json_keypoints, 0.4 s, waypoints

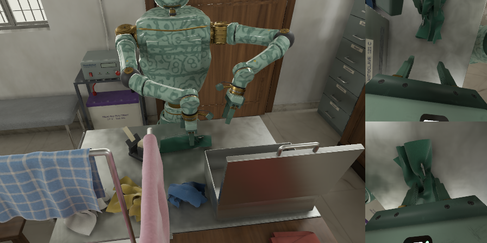R 519 64 37, 0 4 -100, 100 2 0, 42. L 475 222 115, 21 -30 -93, -98 -2 -21, 60. Base. Camera 1381 25 769, -81 0 -59, 3 100 -3
{"right": {"points": [518.7, 59.5, 157.1, 488.2, 63.2, 37.0, 550.1, 64.4, 37.3]}, "left": {"points": [450.5, 258.6, 226.5, 436.6, 221.2, 106.5, 514.4, 223.0, 123.4]}, "base": [0.0, 0.0, 0.000]}

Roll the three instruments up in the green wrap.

{"right": {"points": [518.0, 56.8, 187.4, 485.3, 60.5, 67.4, 551.3, 61.7, 67.6]}, "left": {"points": [450.5, 258.7, 226.4, 436.6, 221.3, 106.4, 514.4, 223.1, 123.2]}}
